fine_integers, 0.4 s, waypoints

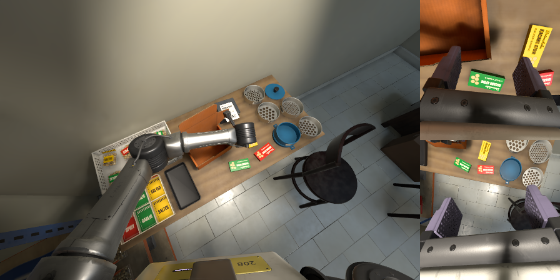R 348 -466 570, 42 36 -83, 68 -73 3, 94. L 473 -132 155, 33 8 -94, 24 -97 0, 77. Base. Head -5 69. Camera 216 -5 796, 36 -3 -93, -8 -100 0
34800,-46596,56982,-26348,-10557,-8105,9400,47271,-13165,15546,-30334,-3627,-5293,7699,0,0,0,-806,11970

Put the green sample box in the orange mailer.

34804,-46595,56984,-26349,-10556,-8107,9400,44483,-14369,13969,-31112,3160,-5461,7699,-20,-9,1,-810,11962
